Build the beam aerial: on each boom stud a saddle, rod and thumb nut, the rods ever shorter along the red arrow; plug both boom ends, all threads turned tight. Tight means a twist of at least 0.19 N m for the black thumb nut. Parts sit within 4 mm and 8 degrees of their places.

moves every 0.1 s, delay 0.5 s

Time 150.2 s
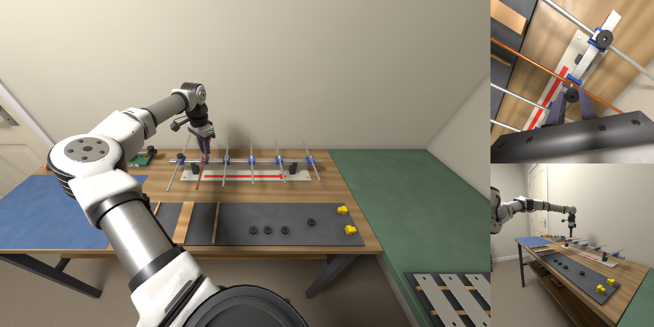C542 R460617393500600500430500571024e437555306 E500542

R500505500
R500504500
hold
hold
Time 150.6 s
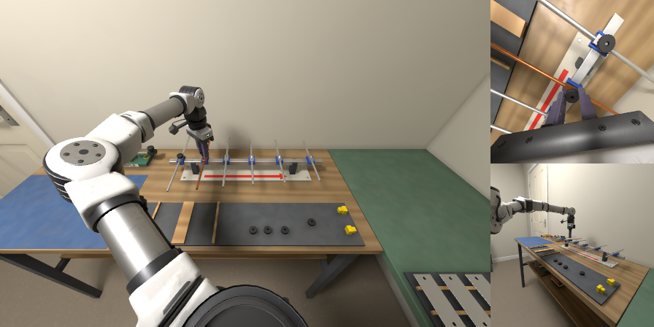C542 R459620392500600500430500571024e436556305 E500542

R500501500500524500500
R500500500501547500500
R500500500501560500500
R500500500501561500500
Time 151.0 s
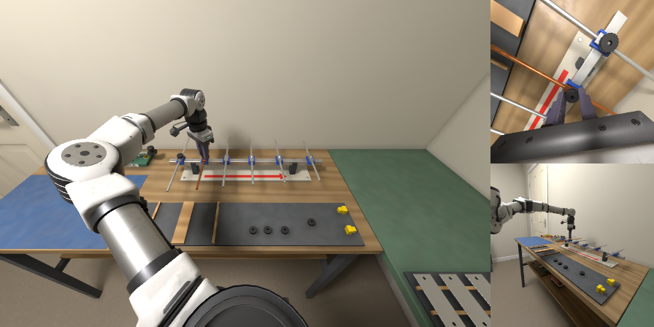C542 R459621392500600500430500571024e436556305 E500542

R499500500501561500500
R500500500501561500500
R500500500502561500500
R500500500502562500500
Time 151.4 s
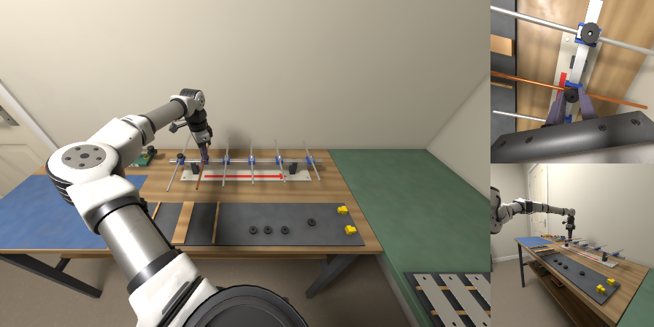C542 R459621392500600500464500593024e435558305 E500542

R499500500502562500500
R499500500501561500500
R499500500501561500500
R499500500501561500500
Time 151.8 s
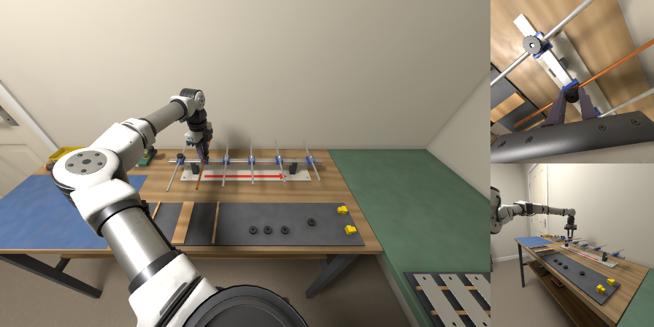C542 R459621392500600499547501588024e434561305 E500542

R499500500501561499500
R499500500501561499500
R499500500501561500500
R499500500501561500500
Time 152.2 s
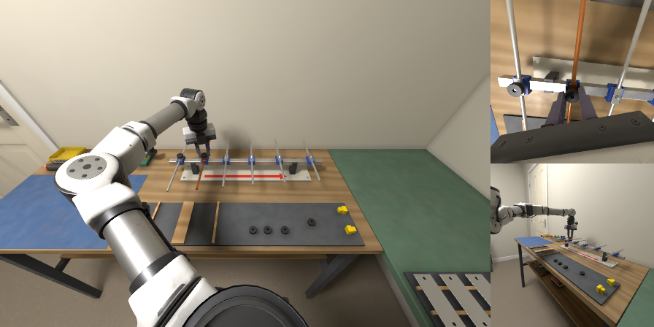C542 R459621392500600499599501512024e434565306 E500542

R499500500501561500500
R499500500501561500500
R499500500501561500500
R499500500501561500500
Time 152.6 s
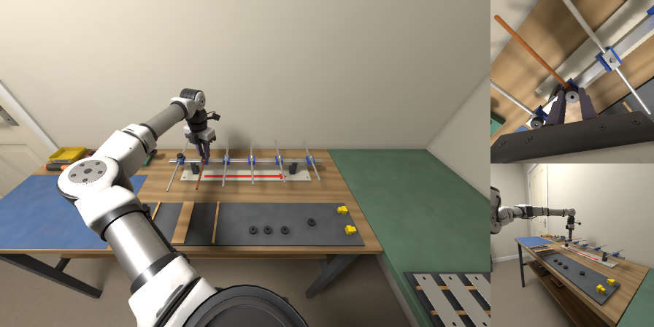C542 R459621392500600500574500433024e433567306 E500542

R499500500501561500500
R499500500501561500500
R499500500501561500500
R499500500502561500500
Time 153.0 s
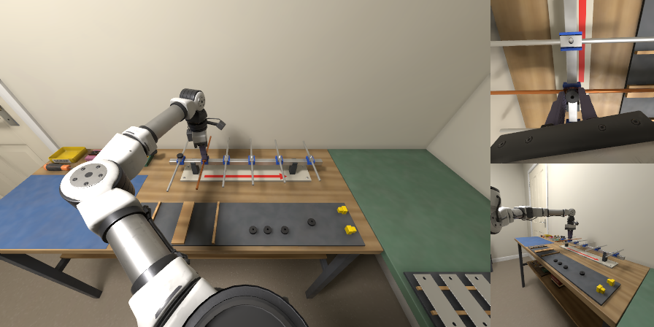C542 R459621392500600500510500400024e433569306 E500542

R499500500502561500500
R499500500502558500510
R499500500501538500509
hold
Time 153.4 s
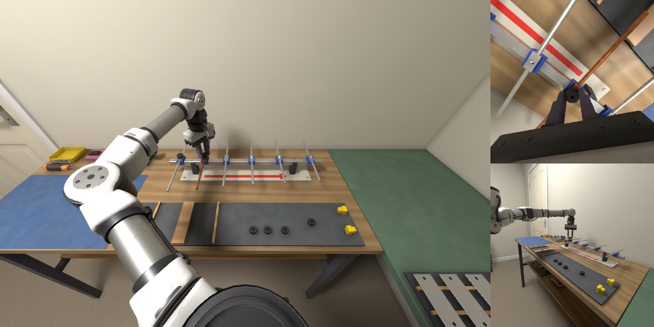C542 R459621392500600499424499435024e433571306 E500542

hold
hold
R500500500500500499500
R500500500500496500500
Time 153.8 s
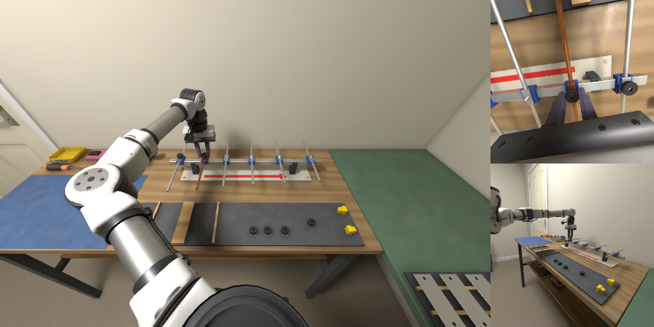C542 R459621392500600500400500500024e433572306 E500542

R500500500500476500500
R500499501500453500500
R500499501499440499500
R500499500499437499500
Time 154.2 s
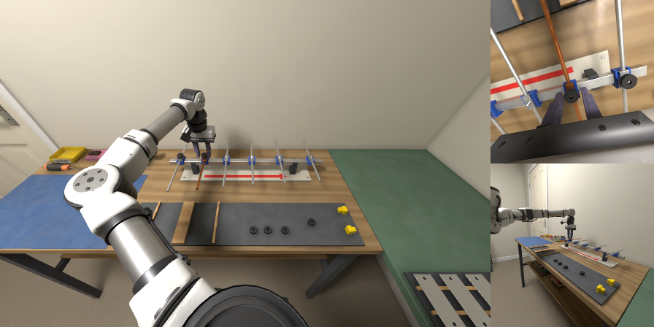C542 R459621392500600500400500505033e432572306 E500542

R500500500499437500500
R500500500499436500500
R501500500500436500500e500500501
R500500500500437500500
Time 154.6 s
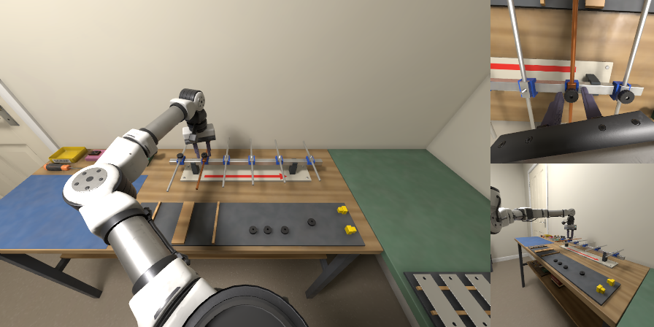C542 R459621392500600500407500464033e432571306 E500542

R500500500499437500500
R500500500499437500500
R501500500500437500500
R500500500500437500500
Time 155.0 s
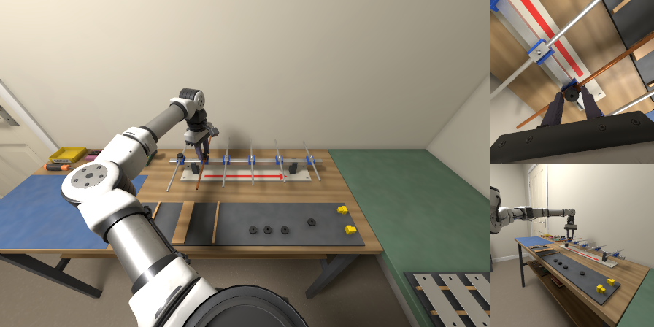C542 R459621392500600500469500405033e433570306 E500542

R499500500499436499500
R500500500499436499500
R501500500500437500500
R500500500500437500500
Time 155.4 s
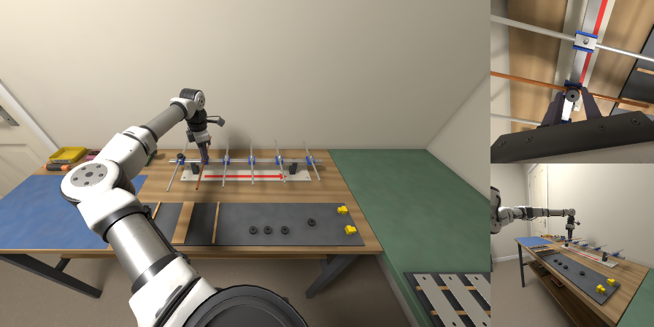C542 R459621392500600500553500415033e433569306 E500542

R500500500499437500500
R500500500499437500500
R500500500499437500500
R500500499499436500500
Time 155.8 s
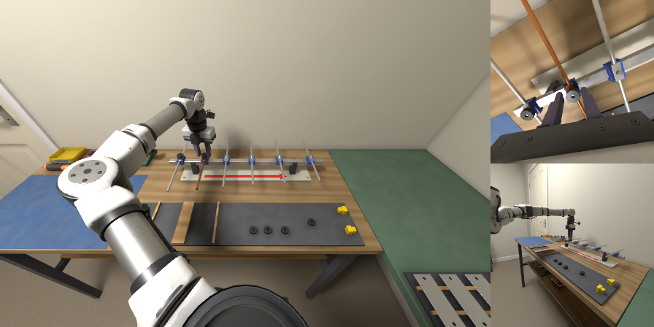C542 R459621392500600500600500499033e433566306 E500542

R500499500500436500500
R501500500500437500500
R500500500499437500500
R500500500499441499483e502495500
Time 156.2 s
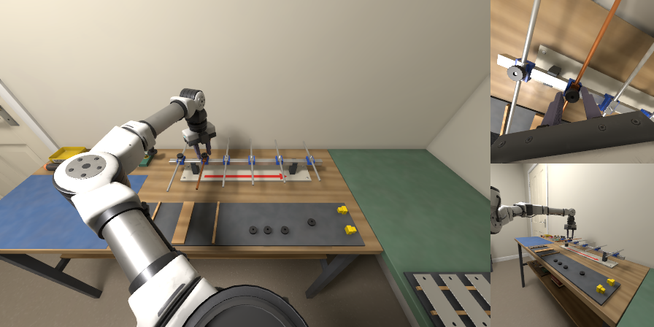C542 R459621392500600500565500576033e434563305 E500542

R500500501500461500500
R500500500500484500500
hold
hold
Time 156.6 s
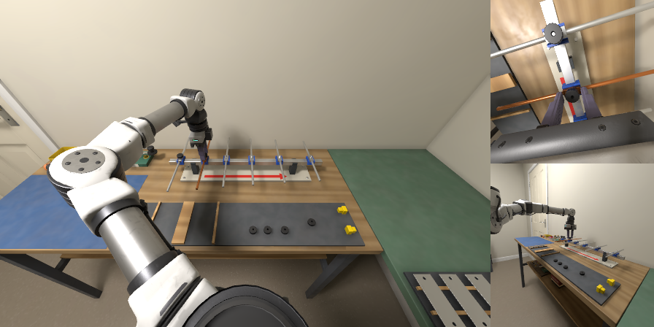C542 R459621392500600500482500598033e435559305 E500542

hold
hold
hold
R500500500500524500500
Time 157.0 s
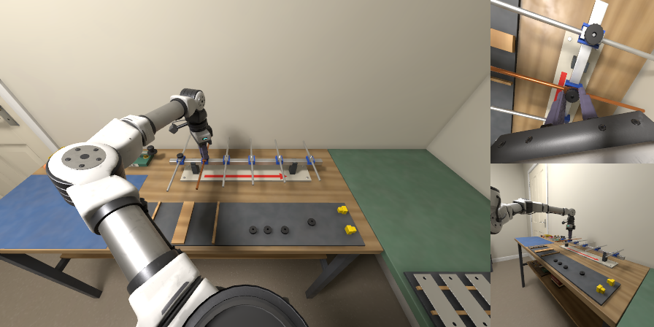C542 R459621392500600500450500586025e435558305 E500542

R500499500500549500500
R500499500501562500500
R500499500501563500500
R499499500501563500500
R499499500501564500500
R499499500501563500500
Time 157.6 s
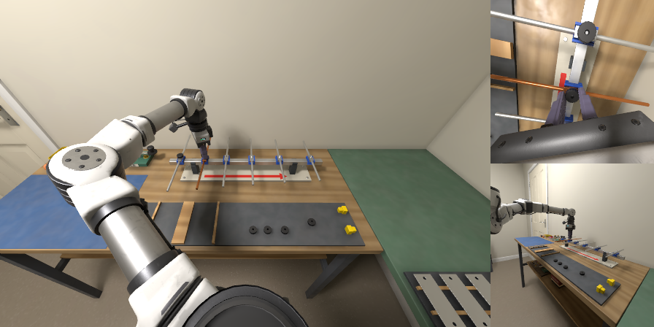C542 R459621392500600500469500595024e435559305 E500542

R500499500502563500500
R500499500502563500500
R499499500501564499500
R499500500501564499500
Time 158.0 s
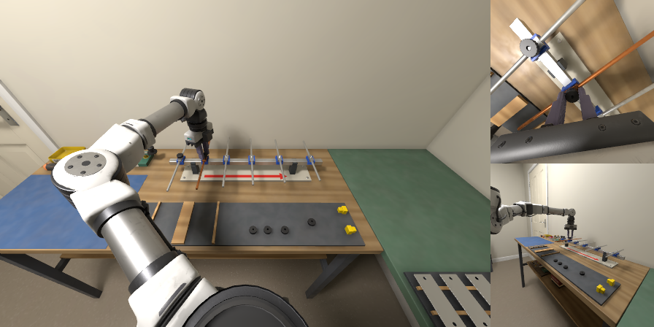C542 R459621392500600499562501578024e434563305 E500542

R499500500501563499500
R499500500501563500500
R499500500501563500500
R499500500501563500500
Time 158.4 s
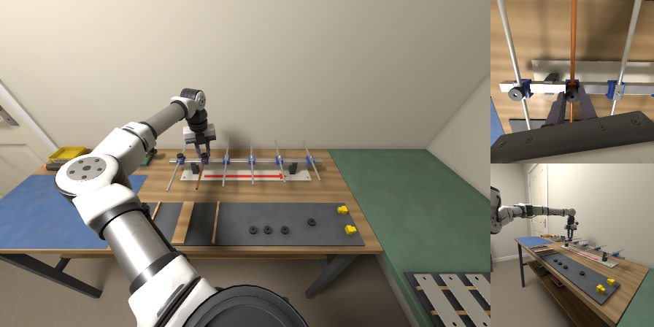C542 R459621392500600500600500502024e433565306 E500542

R499500500501563500500
R499500500501564500500
R499500500501564500500
R499500500501563501500
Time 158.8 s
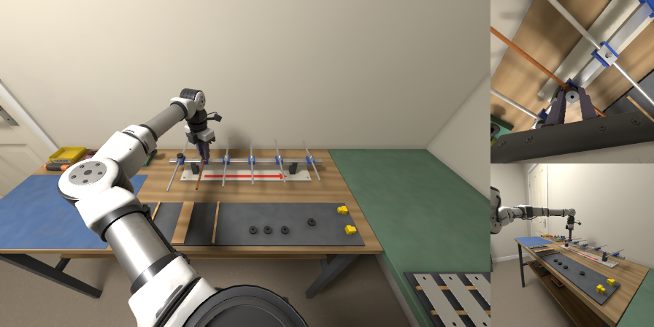C542 R459621392500600500565500424024e433568306 E500542

R499500500501563501500
R499500500501563500500
R499500500501564500500
R499500500502564500500
